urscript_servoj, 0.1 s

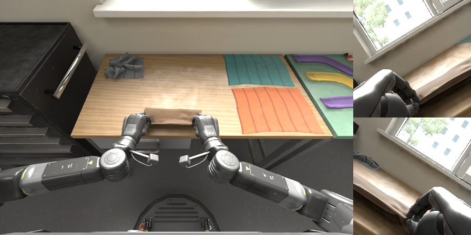R joints 20 37 -63 126 -36 -64 79, 422 -73 811, 58 18 -80, 80 5 59, 0, tips 15 45 122, 19 59 126, 4 56 125, -12 51 121, -27 53 109. L joints 37 50 -81 128 -35 -66 96, 426 113 811, 57 -19 -80, -80 5 -59, 0, tips 15 -43 123, 21 -55 126, 4 -53 125, -13 -49 122, -28 -51 109. Torso joints 260. Base. Head 0 52. Camera 99 0 1337, 56 0 -83, 0 -100 0
servoj([0.3505, 0.6497, -1.0993, 2.2040, -0.6312, -1.1114, 1.3770]) # right
rq_move(255) # right
set_thumb([0.015, 0.045, 0.122]) # right
set_index([0.019, 0.059, 0.126]) # right
set_middle([0.004, 0.056, 0.125]) # right
set_ring([-0.012, 0.051, 0.121]) # right
set_little([-0.027, 0.053, 0.109]) # right
servoj([0.6395, 0.8654, -1.4075, 2.2271, -0.6095, -1.1502, 1.6835]) # left
rq_move(255) # left
set_thumb([0.015, -0.043, 0.123]) # left
set_index([0.021, -0.055, 0.126]) # left
set_middle([0.004, -0.053, 0.125]) # left
set_ring([-0.013, -0.049, 0.122]) # left
set_little([-0.028, -0.051, 0.109]) # left
set_torso([0.260])
set_base([0.000, 0.000, 0.0000])
set_head([0.0000, 0.9066])

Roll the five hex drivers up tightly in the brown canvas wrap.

rq_move(244) # right
set_thumb([0.015, 0.036, 0.123]) # right
set_index([0.021, 0.058, 0.125]) # right
set_middle([0.004, 0.059, 0.125]) # right
set_ring([-0.012, 0.060, 0.121]) # right
set_little([-0.028, 0.060, 0.109]) # right
servoj([0.6377, 0.8671, -1.4077, 2.2308, -0.6110, -1.1523, 1.6830]) # left
rq_move(238) # left
set_thumb([0.015, -0.035, 0.124]) # left
set_index([0.021, -0.059, 0.125]) # left
set_middle([0.004, -0.060, 0.125]) # left
set_ring([-0.013, -0.058, 0.121]) # left
set_little([-0.028, -0.061, 0.109]) # left
set_base([0.000, 0.000, -0.0001])
set_head([-0.0022, 0.9062])
